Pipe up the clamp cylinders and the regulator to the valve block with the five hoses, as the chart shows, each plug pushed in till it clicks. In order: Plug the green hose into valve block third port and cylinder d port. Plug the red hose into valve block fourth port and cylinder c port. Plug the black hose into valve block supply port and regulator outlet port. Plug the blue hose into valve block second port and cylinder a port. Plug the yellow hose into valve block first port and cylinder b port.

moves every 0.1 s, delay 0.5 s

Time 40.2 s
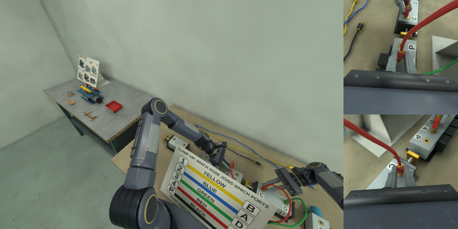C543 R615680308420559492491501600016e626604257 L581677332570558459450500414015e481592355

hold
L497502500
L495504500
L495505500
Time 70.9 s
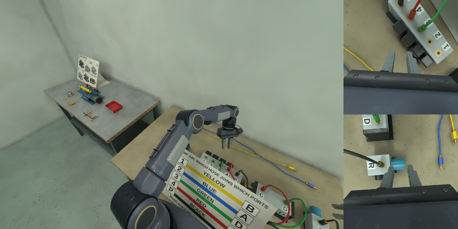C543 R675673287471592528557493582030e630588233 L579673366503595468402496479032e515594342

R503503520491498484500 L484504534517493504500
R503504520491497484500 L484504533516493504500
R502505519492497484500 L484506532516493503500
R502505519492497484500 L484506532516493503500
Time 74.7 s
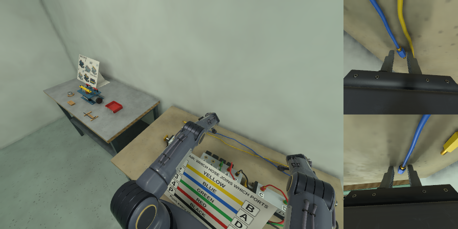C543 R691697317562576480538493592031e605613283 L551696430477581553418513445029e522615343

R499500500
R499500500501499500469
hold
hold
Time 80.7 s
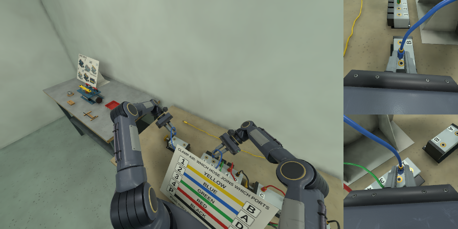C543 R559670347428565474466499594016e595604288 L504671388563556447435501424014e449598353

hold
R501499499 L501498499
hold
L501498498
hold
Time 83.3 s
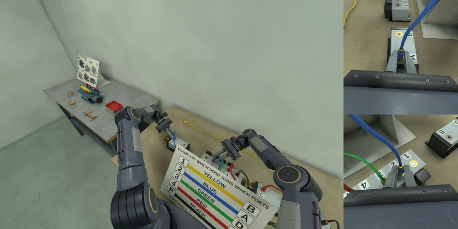C543 R562679346424561477466493594016e598611288 L503680387564554446435500424014e449606355

R500505498 L500506498
R500500498 L500501498
R500499498 L500500498
hold
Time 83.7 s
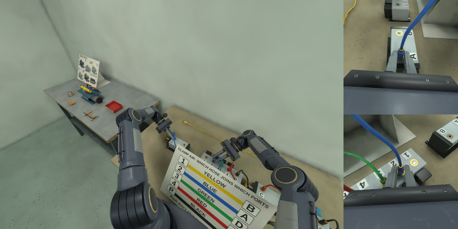C543 R562681347423560477467493594016e597614289 L504682388565553445435500424014e450608357

hold
R500499498500500499515 L500500498501500501515
R500499498500500500510 L500500498501500501511
hold
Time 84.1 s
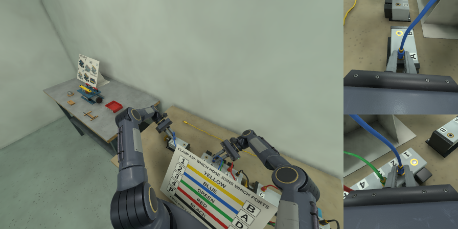C543 R562680346424561477467494594016e597612288 L503681387564554446435500424014e449606355

hold
L501499499
hold
R504496500501500499500 L497496501501500501500
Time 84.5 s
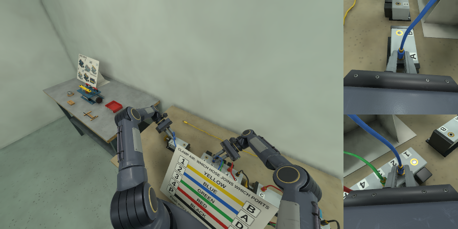C543 R562680345425562477467494594030e598611288 L503681387564555446436500424017e449605355

R510490502501500497500 L492491506502500502500
R518484504502500494500 L488486512504500505500
R526481506503500491500 L486483517507500508500
R532483506504500489500 L492483519510500509500
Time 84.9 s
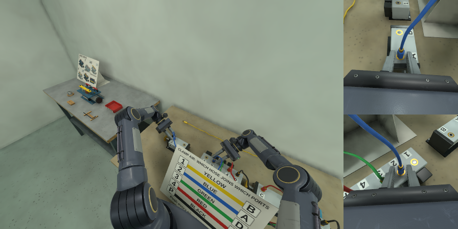C543 R562680345425562477467494594026e598611288 L503682387564555446435500424025e449605355

R532490504504500488500 L503489517512500510500
R531495504504500487500 L511494514512501511500e513484499
R535497505505501485500 L513496513512501510500
R536499504506501483474 L514498511511500509505
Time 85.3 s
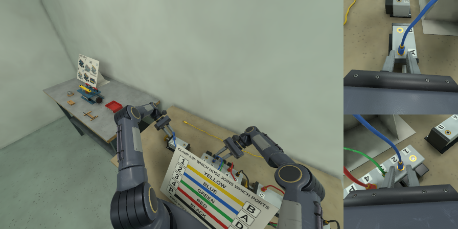C543 R569675348431569479466494594026e597607287 L498676392559563450435500424025e450601354

R537499504506500483500 L515497511511500510500
R536499504505500483500 L515498512512500510500
R537500504506501483500 L516499513513500510500
R537501503506501483500 L516500513513501511500
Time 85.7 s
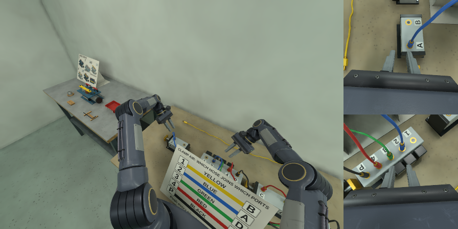C543 R586672351449585485466495594026e597601286 L502673400547581464434504425025e455593353

R538501503506501483500 L516499513514501512500
R537502504506500483500e501494497 L516501513514500512500
R536503503506500483500e502495498 L516502513514500511500
R536504503506501482500 L516503512513501511500
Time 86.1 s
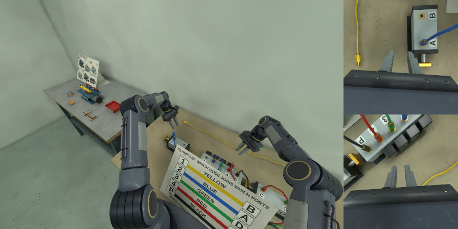C543 R600672353469595492465496594003e597595285 L508673405535591477434507425030e462586352

R535504502506501483500 L515503512513500511500
R535505502505501483500 L515504512514500511500
R535506502505501483500 L514504511514501511500
R535506502506500483500 L514505511513501511500
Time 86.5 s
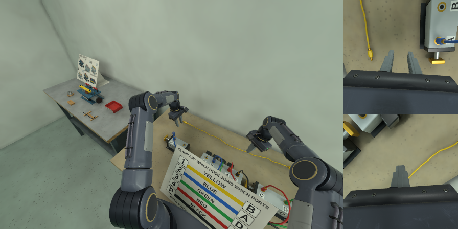C543 R617673355494600501465497593000e597591283 L515674412518598496431510428030e473581351

R536506501506500483500 L515506511513500511500
R535506501506501483500 L515505512514500511500
R534507501506501483500 L514505512514501511500
R533506501505500483500 L514505510513501511500
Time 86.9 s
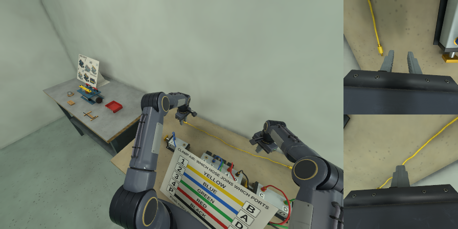C543 R632676357519598509466498594000e596589283 L521676418502599516429513431030e486580348

R531506501505501484500 L513504509512500511500
R526504501505501487500 L511503508511500509500
R518502500504500490500 L508502506508500506500
R509501500502500494500 L504500503504500503500
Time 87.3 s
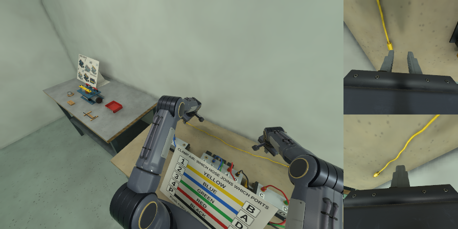C543 R648679358544588517466499594000e594590285 L528679424486592535426514434030e501583345

R503500499 L501499500502500501500
hold
hold
hold
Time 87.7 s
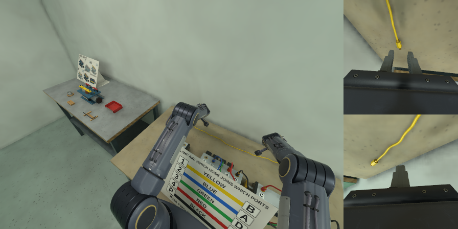C543 R659681359560577522466500594000e590594288 L533681428474583549424514436030e513590342

hold
hold
R499500499 L499500499
hold
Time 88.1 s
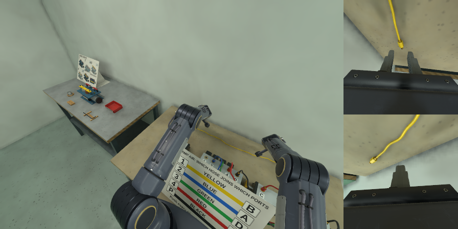C543 R660681359562576522466500594000e590595288 L533681428473582550424514437030e515590341

R499499499
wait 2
R502508500
R505518501
R506527501
R506531501
R503526498500502500500
R498517494500504500500
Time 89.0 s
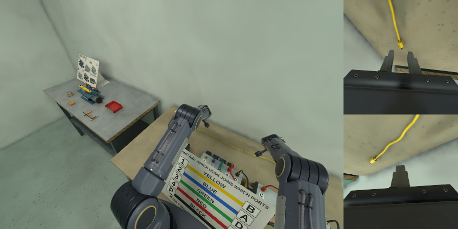C543 R660682359562576522466500594000e590596289 L533681428473582550424514437030e515590341

R493508486500508502500 L499498499
R489503478500513503500
R487500474500516503500
R485500473500517504500
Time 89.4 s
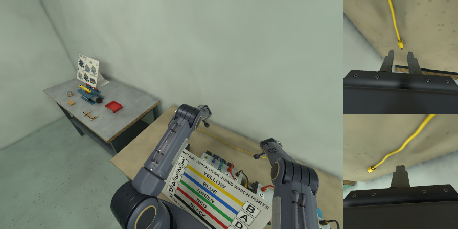C543 R663694360561576522467500594000e592608290 L533681428473582550424514437030e514590341

R486500473500517504500
R486499473499517504500
R487496475499516504500e502491497
R488491478500515504529e502488496
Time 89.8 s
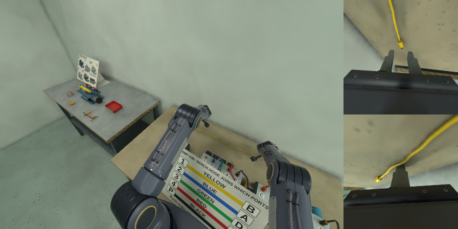C543 R660698353562578512482499598000e589606292 L533681428473582550424514437030e514590341

R495482484501512502500
R500476490501510500500
R503478490501513499500
R504483488502516499500
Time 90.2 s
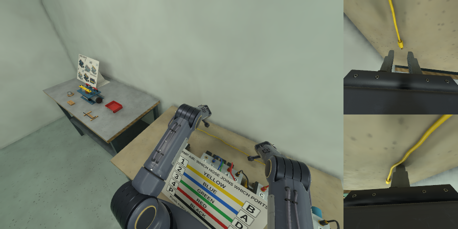C543 R654698342558581496507500600000e587600291 L533681428473582550424514437030e515590341

R505486487502517499500
R505487487502517499500
R504489487502517499500
R504490488502516499500
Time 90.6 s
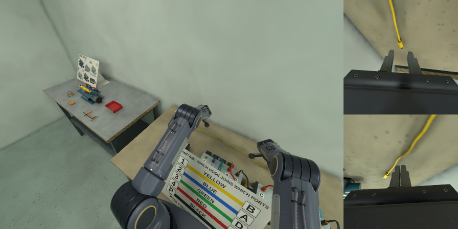C543 R652690336554583487526498597016e587594290 L533681428473582550424514437030e515590341

R503493490501512499500
R501495493501507500500
R500497496501503500500
hold
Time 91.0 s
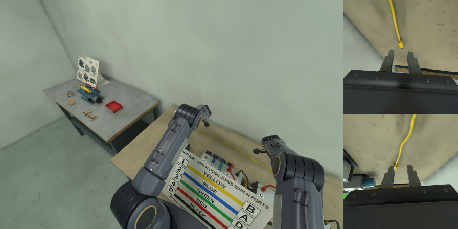C543 R654684331551583475550495586029e588594289 L533681428473582550424514437030e514590341

hold
hold
R504505497498499499500 L498505502501500501500
R510512493495498498500 L495511506
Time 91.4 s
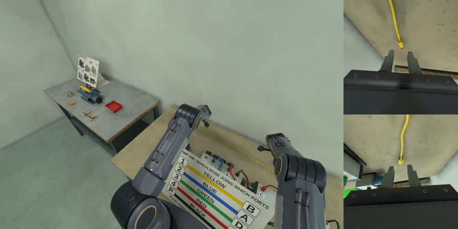C543 R655681327547583470563493578029e589594288 L533681428473582550424514437030e514590341

R515520489493497497500 L493518511502499502500
R519524486492497496500 L491523514503499502500
R518523487494497497500 L491524514
R515519488496498498500 L491520513501500501500
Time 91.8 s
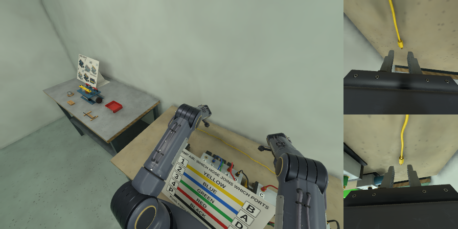C543 R656682327548582469563493578029e589595289 L533682429473582551424514437030e515591342

R512516490 L493517510501500501500
R508512493 L495512507
R504506495 L497506504
hold
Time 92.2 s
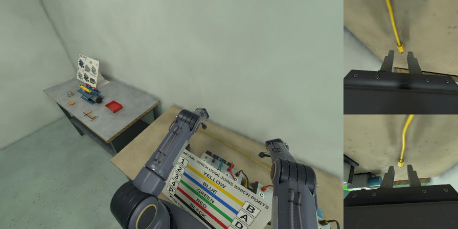C543 R664692322552576462559499581029e592607290 L529691434470580552424514436030e515602345

hold
R500500499500500500471 L498501500500500500469
hold
hold
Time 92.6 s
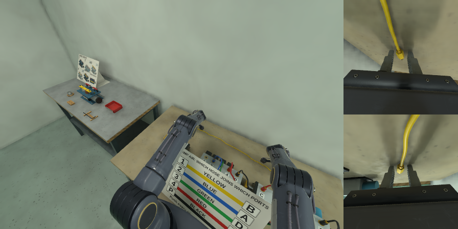C543 R668697320553575462558500581029e594612290 L527697438469579553424513436031e514611347

hold
L499501500
hold
R500498499 L499499499
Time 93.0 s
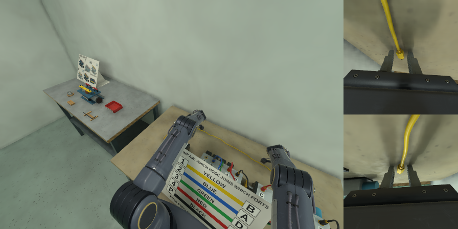C543 R668697320553575461559500581029e594612290 L528697439469579552424513436030e514611347

R500491500 L500492499
R499482500501499501500 L500483497500500499500
R494472501504498504500 L500472490498501495500
R490466503508498507500 L500464484495502492500e482453500
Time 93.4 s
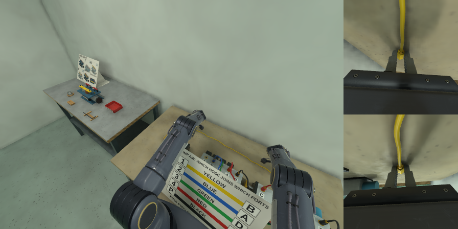C543 R668697319553575461559500581016e595612290 L527697439469579553424513436015e514611347

R485464506511497509500 L499462481492502489500e474452500
R481468507512496510500 L496467481491502488500e470460501
R477471507512496510500 L494471483491502487500
R476475507511496511500 L492474486491502487500
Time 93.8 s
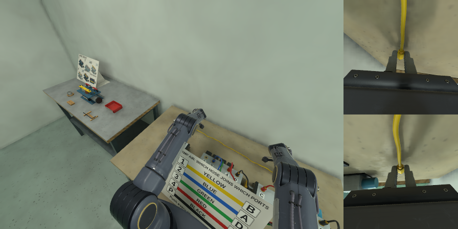C543 R667691320552577464557500582016e594604288 L527691437472581552424515436015e512603346

R476478507511496510500 L490478489491502488500
R478481506510497509500 L490481490492502490500
R483486504508498507500 L492486492494501492500
R489490502506498505500 L495489495496501494500
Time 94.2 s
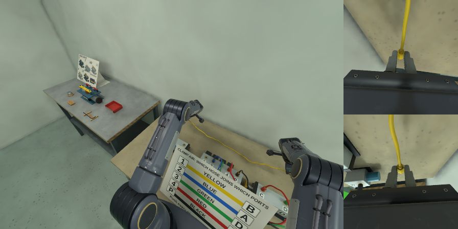C543 R659677323542589481553493584016e594583281 L526676430489590542425520437015e499583346

R495495500 L498495497
hold
hold
hold
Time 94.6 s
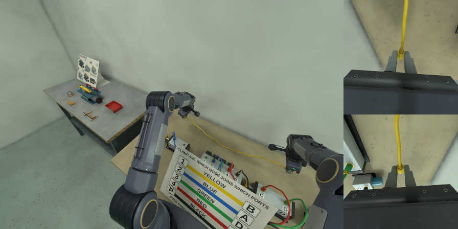C543 R650669326530595497550487585016e595571273 L523668426504595532427525436015e486575346

hold
hold
hold
R500500498500500501500
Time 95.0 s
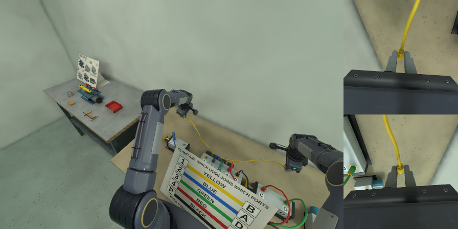C543 R649668327528596499549486586016e595570271 L522667425506595530427525436015e484575346

hold
hold
hold
hold
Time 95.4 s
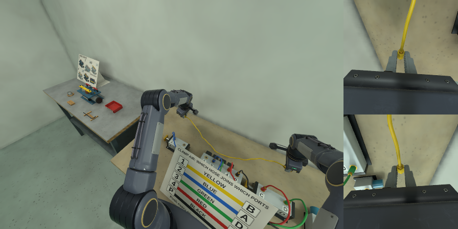C543 R649668326528596499550486586016e595569271 L522667425506595531427525436015e484575346

hold
hold
hold
hold
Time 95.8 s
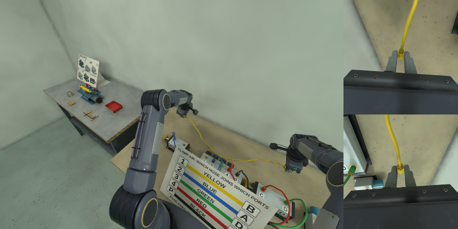C543 R649668326528596499550487586016e596570271 L522667425506595531427525436015e484575346

hold
hold
hold
hold
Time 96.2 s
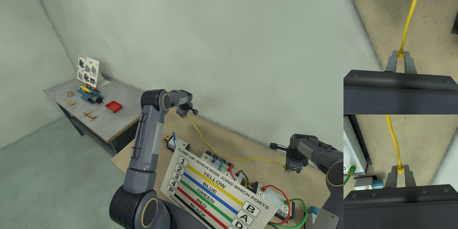C543 R649668326528596499550487586016e596570271 L522667425506595531427525436015e484575346

R494495500503500502500 L497495496498500497500
R487490502505499504500 L493489494496501494500
R479484503508497507500 L489483491494502491500
R473480505511496510500e508483474 L487479488492502489500
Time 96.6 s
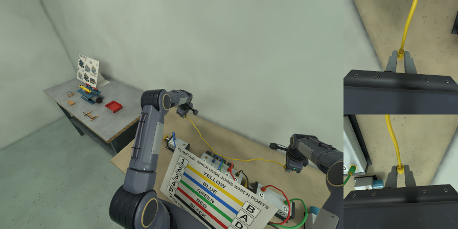C543 R649668326528596499550487586016e596570271 L522667425506595531427525436015e484575346

R470477505512496511500e510483471 L485476487491502487500
R469476505513495512500e508485472 L485475487491502487500
R468476507514495512500e507487472 L484475487490503486500
R467476506513495512500e508490473 L484475486490503486500
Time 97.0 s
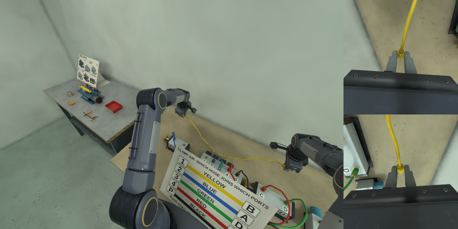C543 R644664327522597507549483586016e596565266 L519663423514596525429528435015e477573346

R464476506512494512500 L485476484490503486500
R461477506512493512500 L487477481490504487500
R457480506511492512500 L488479477490505488500
R452482506510491512500 L490481473490507488500
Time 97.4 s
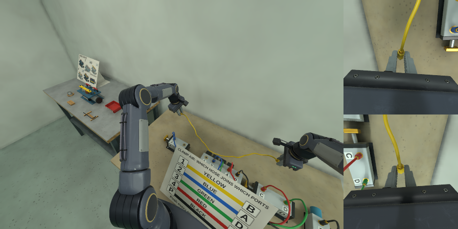C543 R630654331504596527546475585016e599557253 L513653418534593511432532434015e463570344

R449487506509489510500 L494486470491508489500
R448491506507488509500 L497491468492509491500
R447496506504487507500 L501496465494510494500
R447501506502486506500 L504501463495510495500
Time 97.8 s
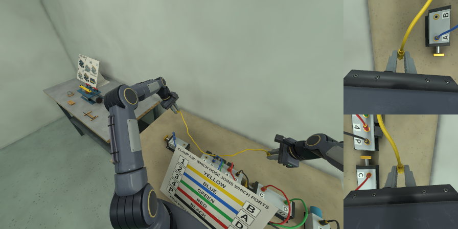C543 R613644334484589542543468584016e602554243 L507643410552585495435535433015e452570341

R447505506500484505500 L507505463495511497500
R448508507499484505500 L509507465495512498500
R454511508497484505500e503518530 L510511470494512500500e502508507
R458515509495484505500e502524535 L512514473492512501500
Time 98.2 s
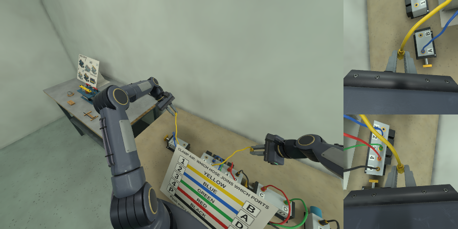C543 R591640337465581546532464588016e603554242 L506639397561576478432537437015e446568339

R465518511494484506500 L513517479491511503500
R473518512493485506500 L513518485492510504500
R479520513491486506500 L512519490492509505500
R483522513490487506500 L512519494492508506500
